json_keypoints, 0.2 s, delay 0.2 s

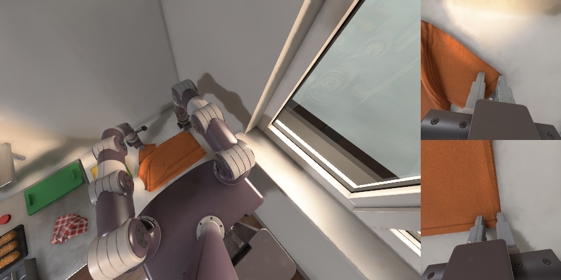R 507 -219 16, -1 0 -100, 100 2 -1, 22. L 583 95 16, -1 0 -100, 100 1 -1, 22. Base. Camera -6 -39 894, 35 -27 -90, -61 -79 0
{"right": {"points": [507.7, -218.1, 135.9, 486.2, -218.8, 16.0, 528.0, -218.2, 15.8]}, "left": {"points": [583.9, 94.9, 136.5, 604.1, 95.7, 16.4, 562.3, 95.2, 16.6]}, "base": [0.0, 0.0, 0.000]}

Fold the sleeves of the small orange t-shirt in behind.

{"right": {"points": [507.3, -218.5, 130.7, 485.8, -219.2, 10.9, 527.6, -218.5, 10.6]}, "left": {"points": [584.5, 94.8, 132.3, 604.7, 95.6, 12.2, 562.9, 95.0, 12.4]}}
